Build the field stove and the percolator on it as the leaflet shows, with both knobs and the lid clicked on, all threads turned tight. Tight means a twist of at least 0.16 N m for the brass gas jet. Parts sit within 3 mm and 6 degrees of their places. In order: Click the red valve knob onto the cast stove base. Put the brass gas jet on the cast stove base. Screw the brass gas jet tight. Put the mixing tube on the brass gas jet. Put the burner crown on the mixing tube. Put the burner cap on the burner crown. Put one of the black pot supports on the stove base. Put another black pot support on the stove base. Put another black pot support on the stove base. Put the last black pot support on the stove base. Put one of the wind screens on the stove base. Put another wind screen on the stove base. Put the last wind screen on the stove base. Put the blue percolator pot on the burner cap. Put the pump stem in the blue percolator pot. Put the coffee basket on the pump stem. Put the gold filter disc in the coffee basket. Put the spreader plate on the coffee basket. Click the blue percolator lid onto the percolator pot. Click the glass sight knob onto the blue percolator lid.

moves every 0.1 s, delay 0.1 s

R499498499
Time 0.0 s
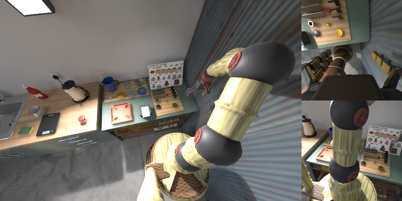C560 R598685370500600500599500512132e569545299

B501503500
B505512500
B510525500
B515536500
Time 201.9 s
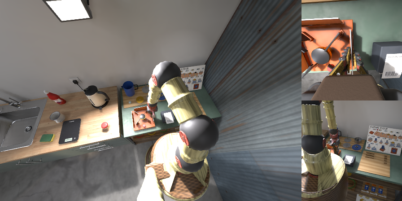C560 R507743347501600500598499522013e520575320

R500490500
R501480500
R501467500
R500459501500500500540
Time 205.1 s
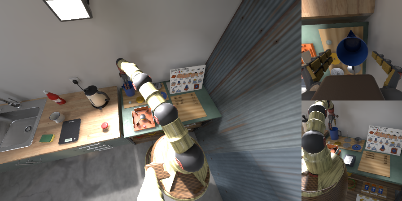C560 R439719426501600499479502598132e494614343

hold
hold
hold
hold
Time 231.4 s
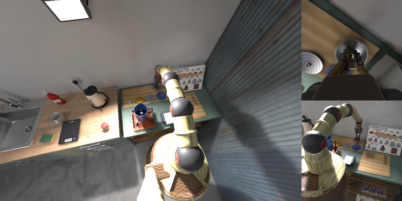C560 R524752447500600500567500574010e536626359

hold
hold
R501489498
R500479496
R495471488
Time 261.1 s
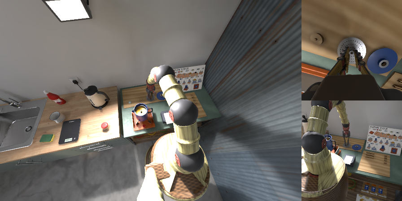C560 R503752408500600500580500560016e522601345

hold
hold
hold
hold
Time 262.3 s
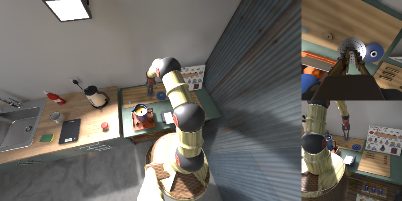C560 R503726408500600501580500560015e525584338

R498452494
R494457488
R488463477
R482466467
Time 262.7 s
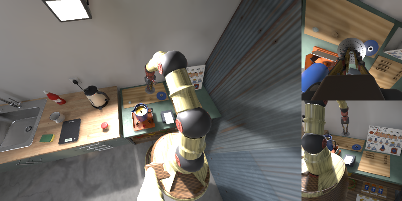C560 R501707404500600501580500560015e526571329

R479472460
R478477457
R477481456
R476482457
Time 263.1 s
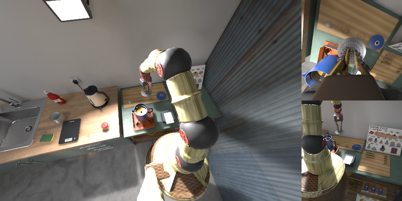C560 R492697388500600501580499560015e524559317

R476483456
R477484455
R477485456
R478486459
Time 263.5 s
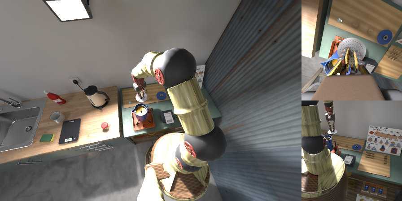C560 R480689367500600501580499560015e521550300

R482492466
R487500474
R493508485
R497511493
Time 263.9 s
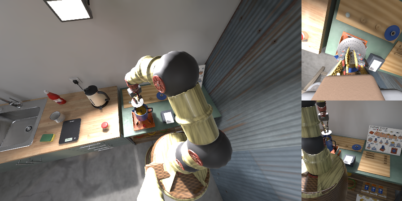C560 R474688356501600501580499560015e520548296

R500507497
R501501498
hold
hold
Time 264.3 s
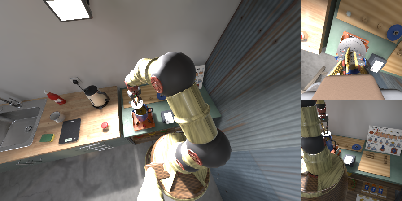C560 R474692355500600500580500560015e519549296

R506499492
R511500484
R517500477
R519500473
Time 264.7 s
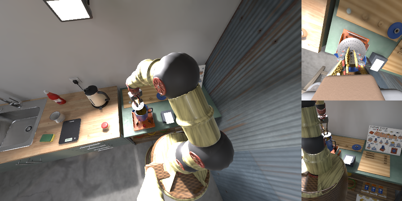C560 R477692351500600500580500560015e521548294

R517500476
R513501482499500500500
R507505491
R502510497
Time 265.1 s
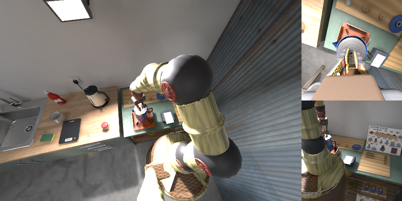C560 R483693343500600500580500560015e524545289

R500510500
R501507499
R502503498
hold
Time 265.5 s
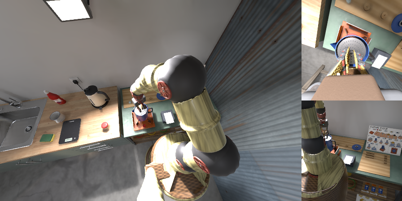C560 R483697342500600499580500560015e523547290

hold
hold
hold
hold
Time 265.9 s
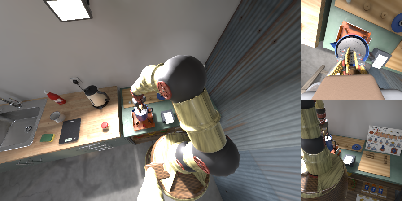C560 R483698342500600500580500560015e523547291

hold
R501498500
hold
hold
hold
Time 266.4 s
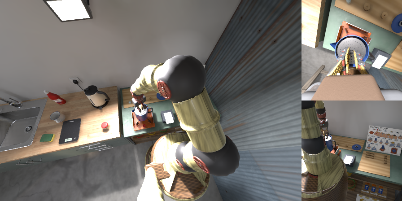C560 R483698343500600500580500560015e523547291

R501502499
R501506500
R501507500
R501505499500500500510
hold
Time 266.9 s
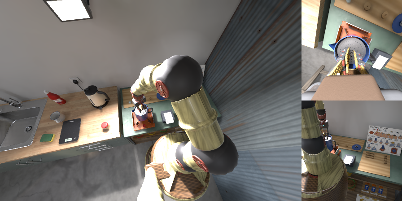C560 R483700343500600500580500560015e521548292

hold
hold
hold
hold
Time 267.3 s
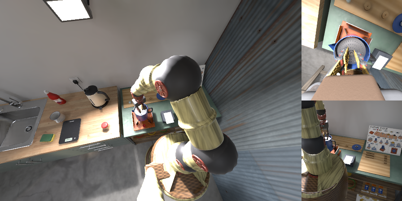C560 R482700343500600500580500560024e521548293

R501499499
R501491499
R501480499
R502467499
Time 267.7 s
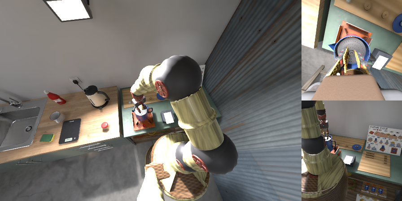C560 R483699343500600499580500560025e522548292

R503461499500500500527
R506464504
R510474511500501500500
R516487522500502500500
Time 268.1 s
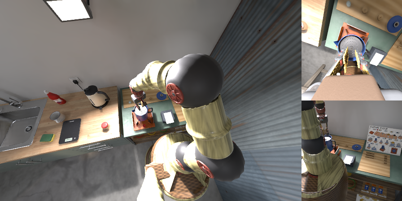C560 R483685344500600500580500560025e528542285

R522499530500503500500
R528510536500503500500
R531517538500503499500
R532521538501503499500
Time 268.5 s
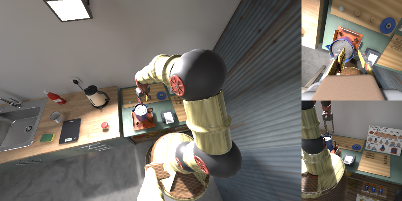C560 R492684356499600499582501557050e530543291

R531522538501503500500
R531523538501503500500
R531523538501503499500
R531524538502503499500
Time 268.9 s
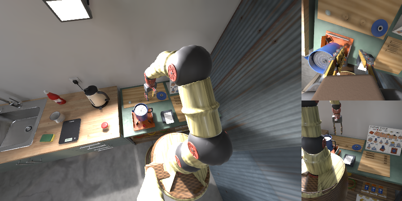C560 R504694373499600499585501553052e531550305

R531524538502503499500
R531523537501503500500
R531523538501504500500
R531524538
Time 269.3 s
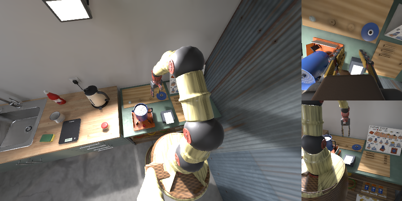C560 R516705389500600499587501549052e534560320

R530525537502503499500
R527527535502503499500
R525528531501503500500
R520528524501502500500
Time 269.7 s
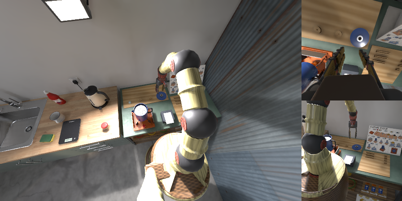C560 R528716406500600499589501545052e539573333

R516528518
R510530511502501499500
R507532506
R503533502
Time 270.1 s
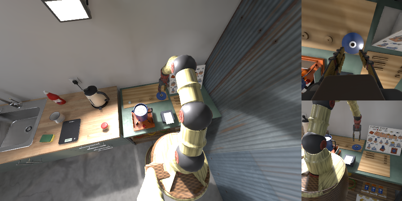C560 R535731415500600499591500542052e542587343

R501533500
R500528499
R500520499
R500509499
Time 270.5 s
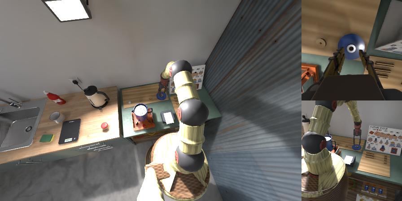C560 R535744415500600499591500542052e542595347

hold
hold
hold
R500507499
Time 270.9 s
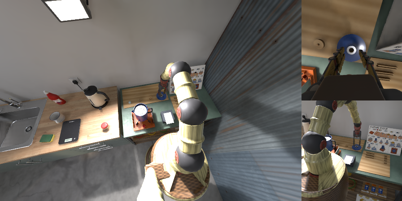C560 R535746415500600500591500542052e542597347

R500515500
R500516499
R500511500
hold
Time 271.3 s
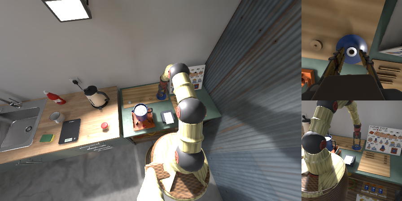C560 R535751415500600500591500542052e541601349

R501500498
hold
R501499498500500501460
R501499499500500501460
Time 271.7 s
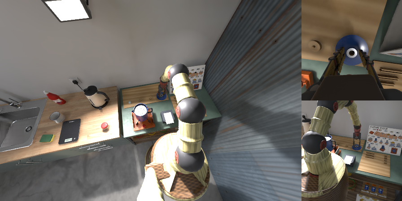C560 R535753415500600500591500542052e541602350

R501499499500500500460
hold
R501498499
R501498499500501500460
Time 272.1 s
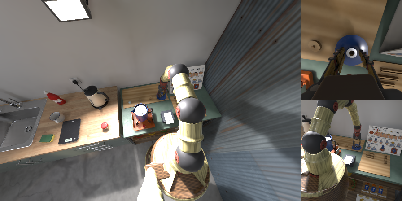C560 R535753415500600500591500543050e541602350

R501498499500501500460
R501498499500500500463
hold
hold
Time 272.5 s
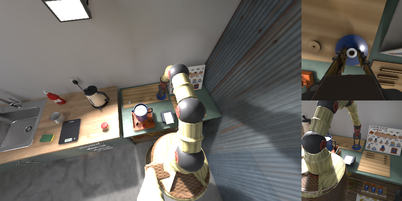C560 R535753415500600500591500542037e541602350

hold
hold
R500489499
R500479499
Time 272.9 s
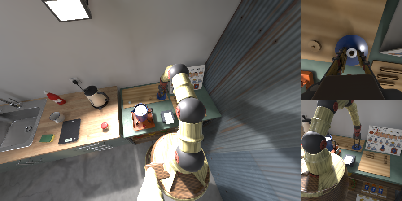C560 R535753415500600500591500542036e541602350

R501466500
R501457499
R501449500
R501446499
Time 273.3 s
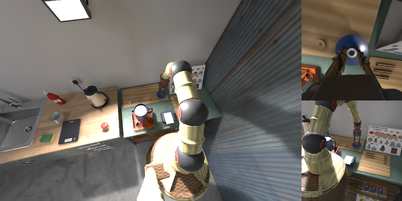C560 R535741415500600501591500542036e542593345

R499448497
R495453494
R488457485
R481461476
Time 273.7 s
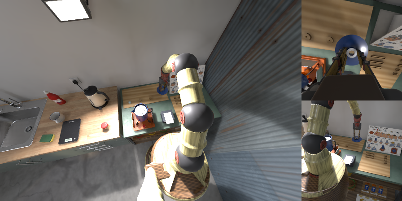C560 R534720414500600501591500542036e542578338

R475466468
R471471464
R469475463
R469477462
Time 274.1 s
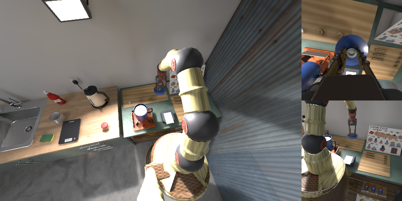C560 R524706402500600501591499542036e537565326

R469479461
R469479461
R469479461
R469479461
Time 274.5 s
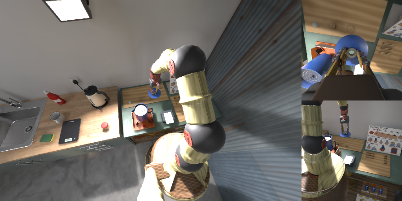C560 R511697386501600501591499542036e532555313

R469479461
R469479461
R469480461
R469481461
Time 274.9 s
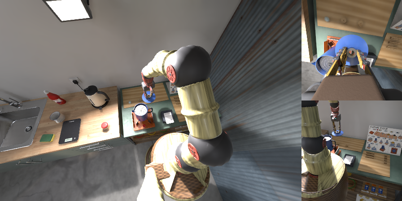C560 R497689369501600501591499542036e529548300

R470485462
R473490466
R479500473
R485508480
